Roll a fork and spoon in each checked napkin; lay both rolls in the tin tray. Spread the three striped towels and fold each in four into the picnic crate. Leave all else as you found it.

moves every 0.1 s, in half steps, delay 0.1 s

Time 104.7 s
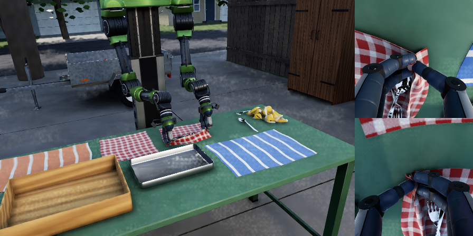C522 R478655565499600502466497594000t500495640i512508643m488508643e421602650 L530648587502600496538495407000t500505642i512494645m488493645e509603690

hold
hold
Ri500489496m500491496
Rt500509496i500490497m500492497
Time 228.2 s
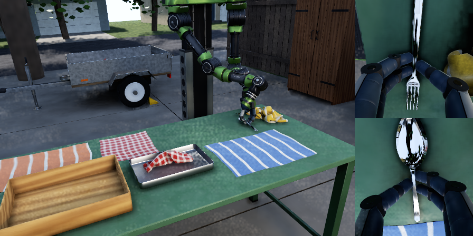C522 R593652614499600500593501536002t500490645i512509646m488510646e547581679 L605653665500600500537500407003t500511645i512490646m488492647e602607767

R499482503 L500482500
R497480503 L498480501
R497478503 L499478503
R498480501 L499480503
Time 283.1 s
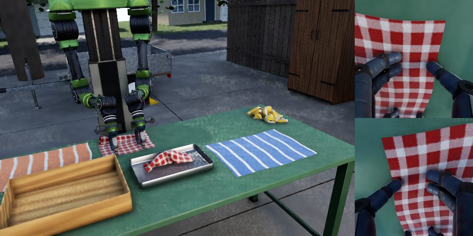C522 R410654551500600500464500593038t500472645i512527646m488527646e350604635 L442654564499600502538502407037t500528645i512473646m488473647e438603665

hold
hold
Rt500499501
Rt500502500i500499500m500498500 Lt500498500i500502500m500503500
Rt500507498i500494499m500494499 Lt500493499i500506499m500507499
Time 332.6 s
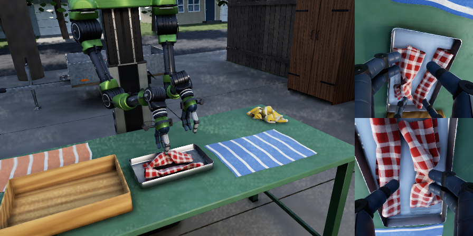C522 R475633512499600502462498593045t500469646i512530646m488530647e409596586 L507622537505599487547486413039t500528645i512472647m488472646e483604637

R514524533512500504500 L489490570501494502500
R509528526510500505500 L490492555
R505532515508500504500 L491496535
R501538510507500502500 L493498522
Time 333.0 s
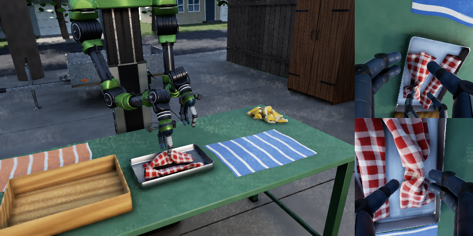C522 R477637518496599510463489592045t500469646i512530646m488530647e411595586 L505620549505599487550486414040t500529646i512472647m488472646e482606647

R499542504
R497542503 L496498508
R499538503
R499530503
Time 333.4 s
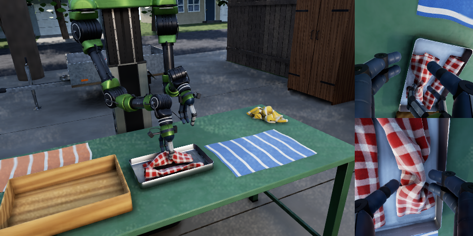C522 R478644519495599513463486592045t500469646i512530646m488530647e411595586 L505620551505599487550486414040t500529646i512472647m488472646e481606649

R499526503
R499522503500500500500
R498520501
R498514501
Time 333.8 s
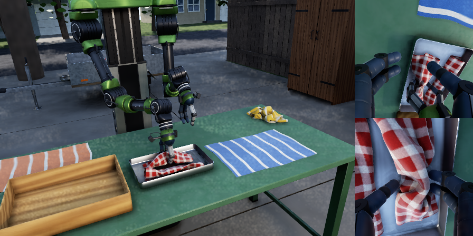C522 R478649519495599513463486592045t500469646i512530646m488530647e411595587 L504620551505599487550487414040t500529646i512472647m488472646e481606650

R498508501
R499504503
R499502503
hold
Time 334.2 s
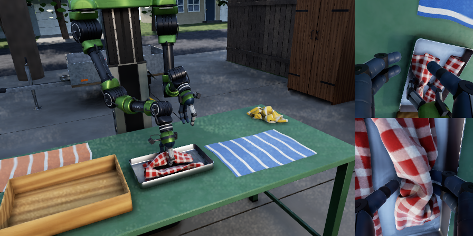C522 R478651519495599513463486592045t500469646i512530646m488530647e411595587 L504620551505599487550487414040t500529646i512472647m488472646e481606650

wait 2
R500500500t500502500i500499500m500498500
hold
R500500500497500499500t500506499i500495500m500495499
R498500501496500499500t500508498i500494499m500494499
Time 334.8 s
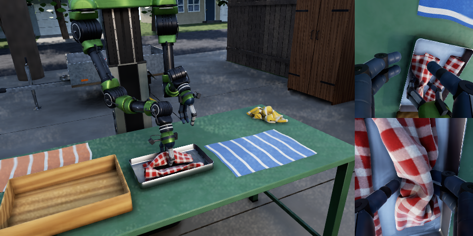C522 R478651519495599513463486592042t500470645i512529646m488529647e411595587 L504620551505599487550487414040t500529646i512472647m488472646e481606650

R498502501495500498500t500511497i500491498m500491498
R498500501495500498500t500507498i500494499
R498502501495500498500t500499502i500499501m500499501
R499502503492500496500t500500503i500498502m500498502
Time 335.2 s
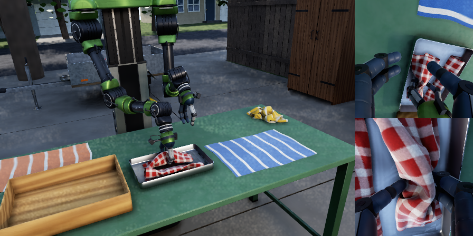C522 R478652518496599510463489592024t500480643i512521645m488520645e410596588 L504620551505599487550487414040t500529646i512472647m488472646e481606650

R499502503490500497500i500498501
R499502503490500495500t500504500i500496500m500496500
R497504503490500497500t500505500i500495500m500495500
R497504503492500496500t500505500i500495500m500494500
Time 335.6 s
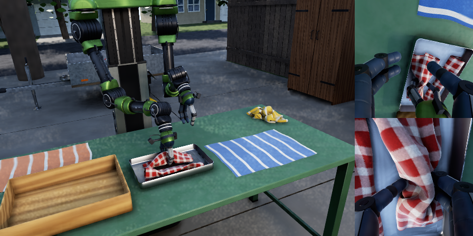C522 R478652518498600505462494593021t500481645i512519646m488519647e409597589 L504620551505599487550487414040t500529646i512472647m488472646e481606650

Rt500505500i500495500m500495500
Rt500505500i500495500m500494500
Rt500505500i500495500m500494500
R499502503500500500500t500505500i500495500m500495500
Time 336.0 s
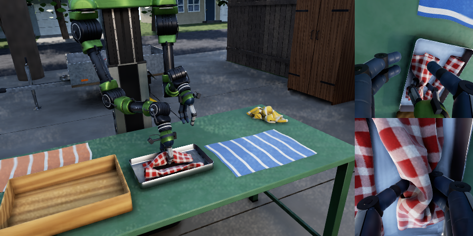C522 R478652518499600502462498593010t500486645i512514647m488512647e407598591 L504620551505599487550487414040t500529646i512472647m488472646e481606650

Rt500505500i500495500m500494500
R499504503t500506500i500494500m500494500
R499504503500500500500t500502499i500494499m500493499
Rt500503499i500497499m500496499
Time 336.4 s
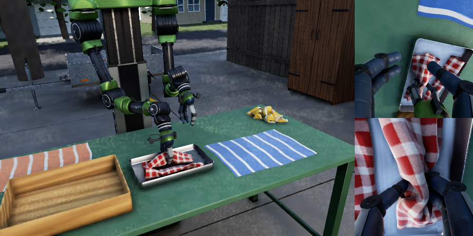C522 R478652518499600502462498593005t500488647i512511648m488510648e407598591 L504620551505599487550487414040t500529646i512472647m488472646e481606649

Rt500509497i500494498m500492497 L498500501
Rt500514495i500491496m500489496
Rt500516493i500489495m500487494
hold
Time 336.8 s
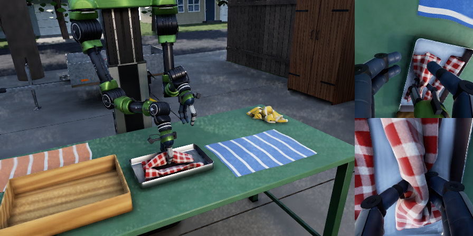C522 R478652518499600502462498593002t500489646i512508647m488509648e407598591 L504620551505599487550487414040t500529646i512472647m488472646e481606649

hold
hold
hold
R498500501
R496496501
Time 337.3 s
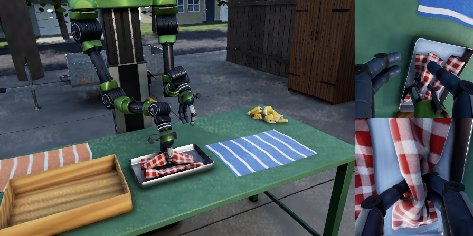C522 R478652518499600502462498593002t500489646i512509647m488509647e407598591 L504620551505599487550487414040t500529646i512472647m488472646e481606650

R496490501497500499500
R497484503
R499476503
R499472504
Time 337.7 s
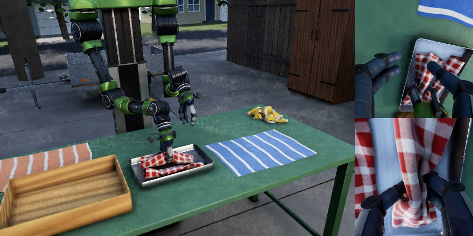C522 R478651519500600501462499593002t500490646i512509647m488509648e407599592 L504620551505599487550487414040t500529646i512472647m488472646e481606650

R498472505
R498470505498500501500
R497470503
R497468503
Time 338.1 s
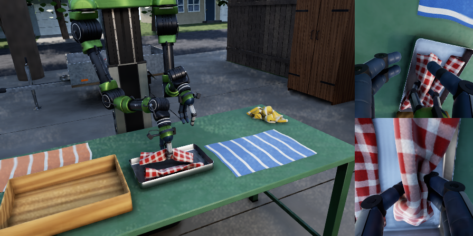C522 R478647519500600500462500593002t500490646i512509647m488509648e406599592 L504620551505599487550487414040t500529646i512472647m488472646e481606650

R497468503
R496466506
R496464506
R494462506
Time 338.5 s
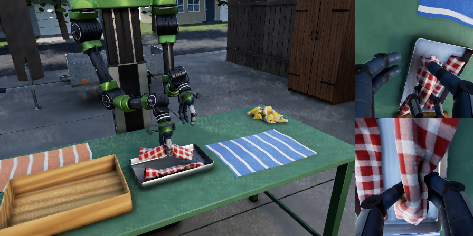C522 R477642519500600500462500593002t500490646i512509647m488509648e407599592 L504620551505599487550487414040t500529646i512472647m488472646e481606650

R493466505
R495472504
hold
hold
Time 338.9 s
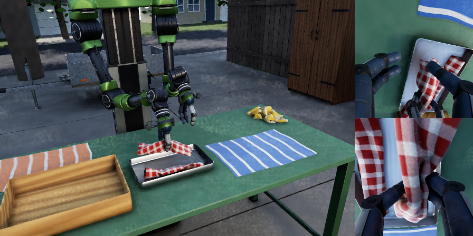C522 R477636520500600500462500593002t500490646i512509647m488509648e406599592 L504620551505599487550487414040t500529646i512472647m488472646e481606650

hold
hold
hold
hold
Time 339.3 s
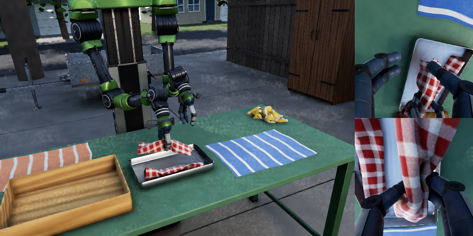C522 R477636520500600500462500593002t500490646i512509647m488509648e407599592 L504620551505599487550487414040t500529646i512472647m488472646e481606650

hold
R498490501
R499484503
R499478503
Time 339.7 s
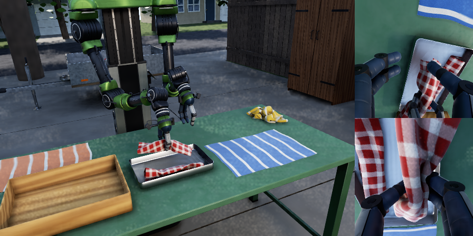C522 R477636520500600500462500593002t500490646i512509647m488509648e407599592 L504620551505599487550487414040t500529646i512472647m488472646e481606650

R497478503
R497476503
R497476503
R499478503
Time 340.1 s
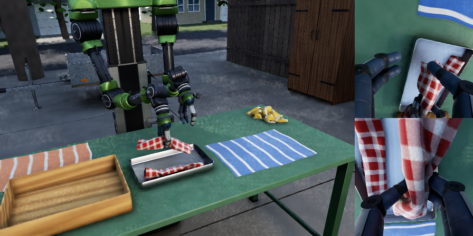C522 R476632520500600500462500593002t500490646i512509647m488509648e407599592 L504620551505599487550487414040t500529646i512472647m488472646e481606650

R499480503
R499484503
hold
hold
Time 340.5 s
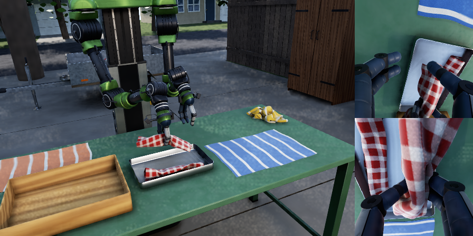C522 R476629521500600500462500593002t500490646i512509647m488509648e407598591 L504620551505599487550487414040t500529646i512472647m488472646e481606650

hold
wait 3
B499499500
B497499500
B496498500
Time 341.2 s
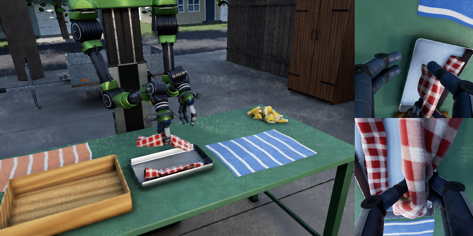C522 R476629521499600500462500593002t500490646i512509647m488509648e407598591 L504620551505599487550487414040t500529646i512472647m488472646e481606650

B495497500
B494496500
B493496500
R498498501 B492496500
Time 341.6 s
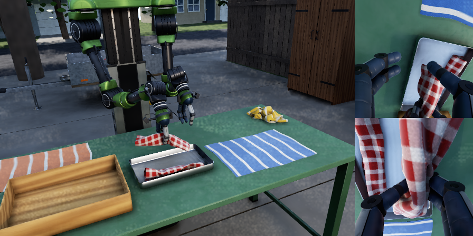C522 R474629522499600500462500593002t500490646i512509647m488509648e406598593 L502620553505599487550487414040t500529646i512472647m488472646e479606651

B491495500
B490495500
B490495500
B491495500
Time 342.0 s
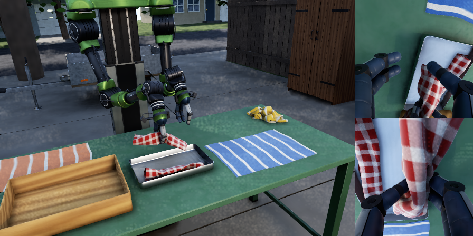C522 R471629525499600500462500593002t500490646i512509647m488509648e402598595 L499620555505599487550487414040t500529646i512472647m488472646e476606654

B491495499
B491495499
B492495500
B493495500
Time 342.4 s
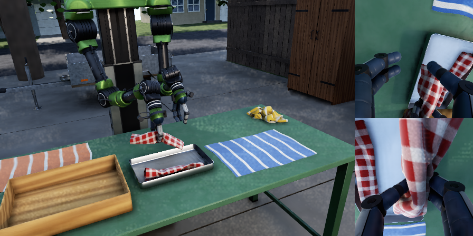C522 R468629527499600500463500593002t500490646i512509647m488509648e399598598 L496620558505599487550487414040t500529646i512472647m488472646e473606656

B493496500
B494497500
B495498500
hold
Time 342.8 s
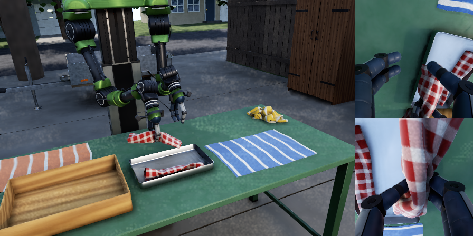C522 R465629529500600500462500593002t500490646i512509647m488509648e396598600 L493620560505599487550487414040t500529646i512472647m488472646e470606658

B498499500
hold
hold
B498499500
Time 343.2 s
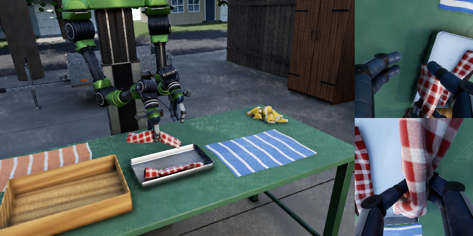C522 R464629530499600500462500593002t500490645i512509647m488509648e396598601 L492620561505599487550487414040t500529646i512472647m488472646e469606659

B496498500
B495497500
B494496500
B493496500
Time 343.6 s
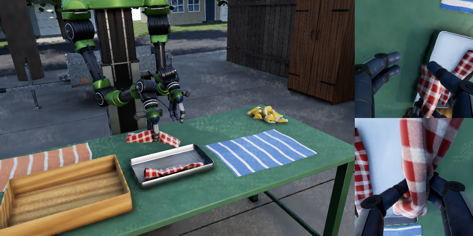C522 R463629531499600500463500593002t500490645i512509647m488509648e394598602 L491620562505599487550487414040t500529646i512472647m488472646e468606660

B492496500
B491495500
B490495500
B490495500
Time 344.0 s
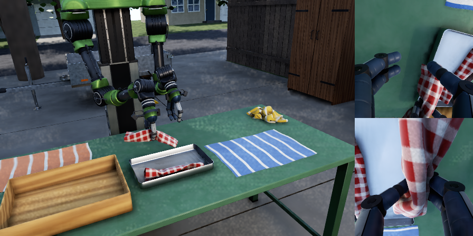C522 R460629533499600500463500593002t500490645i512509647m488509648e391598604 L488620564505599487550487414040t500529646i512472647m488472646e465606662

B491495500
B491494500
B491495500
B491495500
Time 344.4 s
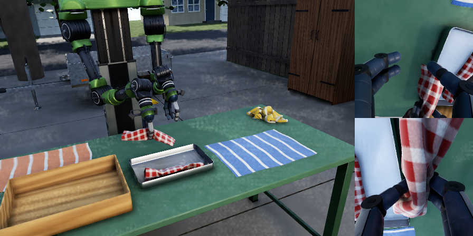C522 R457629536499600500462500593002t500490646i512509647m488509648e388598607 L485620567505599487550487414040t500529646i512472647m488472646e462606665

L499498503 B492496500
B493496500
B494497499
B496497499
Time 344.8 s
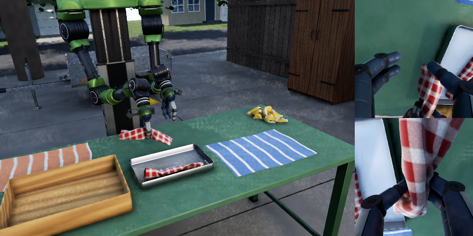C522 R454629539500600500463500593002t500490646i512509647m488509648e385598609 L482620569505599487550487414040t500529646i512472647m488472646e459606668

B497498500
hold
B499500500
B499500500
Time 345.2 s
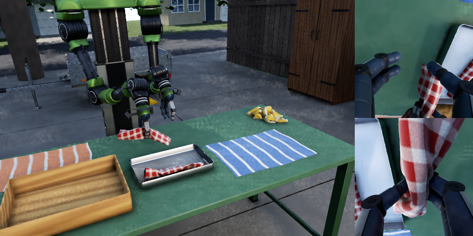C522 R452629539500600500463500593002t500490646i512509647m488509648e384598610 L480620570505599487550487414040t500529646i512472647m488472646e457606668

B498499500
B497498500
B495497500
B494497500
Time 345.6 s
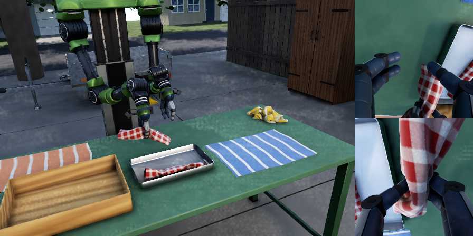C522 R452629540499600500463500593002t500490646i512509647m488509648e383598611 L480620571505599487550487414040t500529646i512472647m488472646e457606669

B493496500
B492496500
B491495500
B491495500
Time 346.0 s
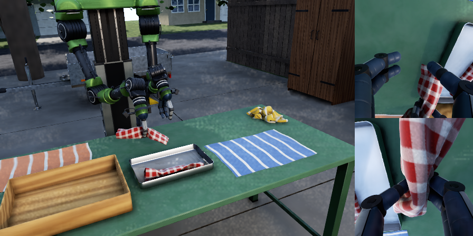C522 R449629542499600500463500593002t500490646i512509647m488509648e381598613 L477620573505599487550487414040t500529646i512472647m488472646e454606671

B491495500
B491495500
B491495499
B491495500
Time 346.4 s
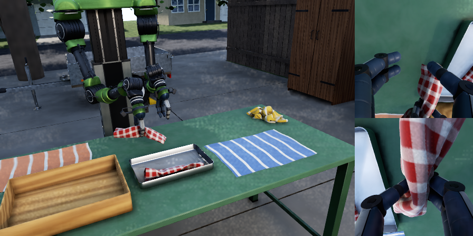C522 R446629545500600500463500593002t500490646i512509647m488509648e377598616 L474620576505599487550487414040t500529646i512472647m488472646e451606674

B491495500
B492495500
B493496500
B493497500
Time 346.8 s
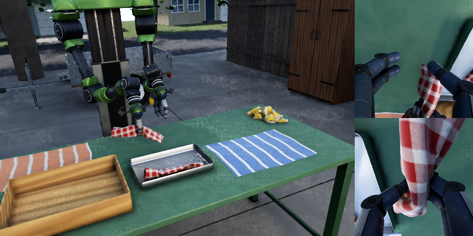C522 R442629547500600500463500593002t500490646i512509647m488509648e374598618 L471620578505599487550487414040t500529646i512472647m488472646e448606676

B494497500
B496498500
B498498500
hold
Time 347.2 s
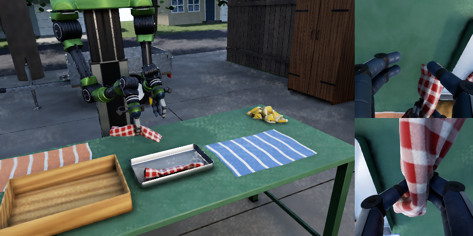C522 R440629549500600500463500593002t500490646i512509647m488509648e372598620 L468620580505599487550487414040t500529646i512472647m488472646e446606678

B499499500
B497499500
B495498500
B493496500
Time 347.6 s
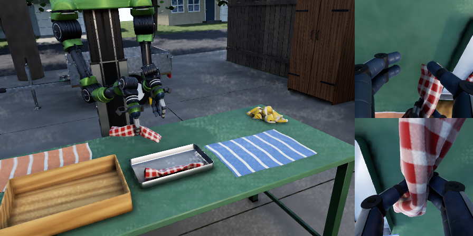C522 R440629549499600500463500593002t500490646i512509647m488509648e371598620 L468620580505599487550487414040t500529646i512472647m488472646e445606678

B492495500
B491495500
B492496500
B494497500
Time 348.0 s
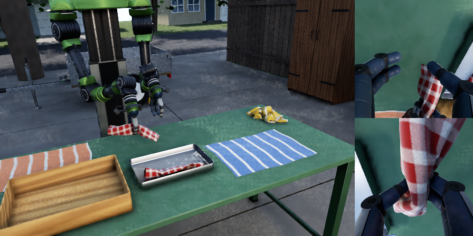C522 R437629552500600500463500593002t500490646i512509647m488509648e368598623 L465620583505599487550487414040t500529646i512472647m488472646e442606681

B496498500
hold
hold
hold
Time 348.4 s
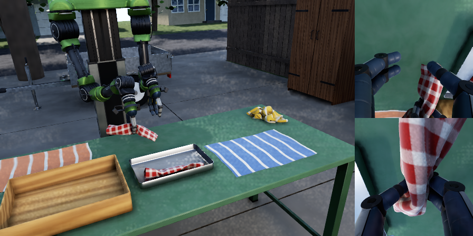C522 R435629553500600500463500593002t500490646i512509647m488509648e367598624 L463620584505599487550487414040t500529646i512472647m488472646e441606682

hold
hold
hold
R499502503
R500508500
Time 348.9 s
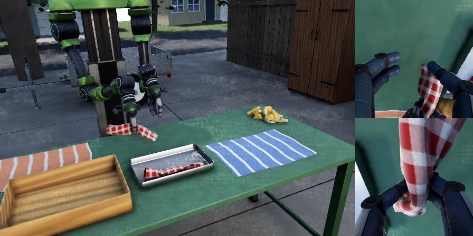C522 R435629553500600500463500593002t500490646i512509647m488509648e367598624 L463620584505599487550487414040t500529646i512472647m488472646e441606682

R502518499503500501500
R503524497
R505530496504500501500
R506532494504498501500
